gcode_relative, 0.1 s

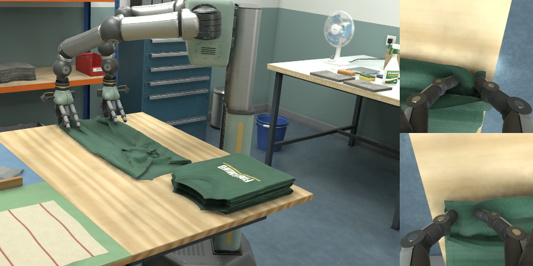R 449 -80 22, 0 -2 -100, -57 82 -2, 22, tips 0 -21 145, 23 103 129, 0 19 146, -23 102 129. L 633 31 21, 0 -1 -100, 58 -81 1, 22, tips 0 20 145, 23 -103 129, 0 -19 146, -23 -103 129. Base. Camera 255 2192 733, -9 -94 -32, -99 7 8

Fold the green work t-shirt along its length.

T1 G91 G1 X-1.1 Y1.2 Z-0.1 A0.0 B-0.1 C0.0 S13.8
T2 G91 G1 X-0.8 Y0.9 Z-0.8 A0.0 B0.0 C0.0 S13.5
T2 M100 (thumb) 0.0 -1.1 0.0
